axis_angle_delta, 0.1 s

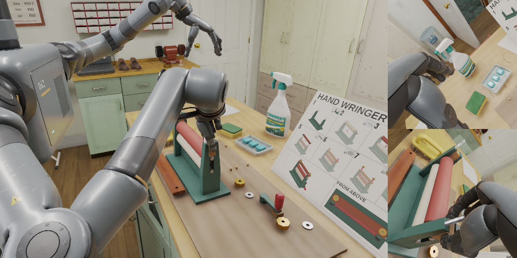R 514 -93 184, 25 6 -97, 5 100 7, 9, tips 17 28 123, 25 62 124, 6 45 63, -13 42 57. L 569 252 367, 0 0 -100, -100 0 0, 96, tips 17 13 122, 29 -106 123, 6 -107 125, -18 -107 121. Base. Camera 365 -676 503, 16 89 -42, 98 -18 -2

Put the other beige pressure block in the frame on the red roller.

right position: 0.0 0.0 -0.1; gripper: 0.0; thumb: 0.1 0.6 -0.1; index: -0.1 -0.6 -0.1; middle: 0.0 0.0 0.0; ring: 0.0 -0.1 0.1
left position: 0.0 0.0 0.0
